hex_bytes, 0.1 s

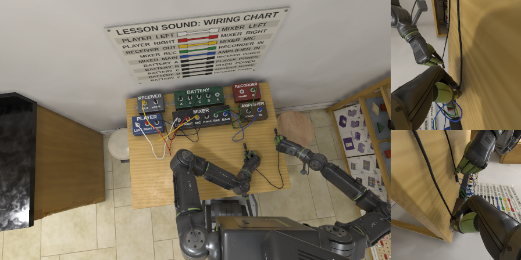R 429 1104 201, -8 62 78, -100 -5 -6, 0, tips 15 40 125, 17 53 126, 7 44 65, -10 42 58, -21 41 53. L 271 1132 122, -18 62 76, -97 3 -26, 0, tips 14 -40 125, 16 -55 126, 7 -44 65, -10 -40 58, -21 -40 53. Base. Camera 1965, 0 98 21, 100 0 0

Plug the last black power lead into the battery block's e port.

7D18027E6800800800FFF8008008008008008008008008008008008008008008007CD7F97E0800800800FFA80181880F8027EA8098007F37F4800800800800800800800800800
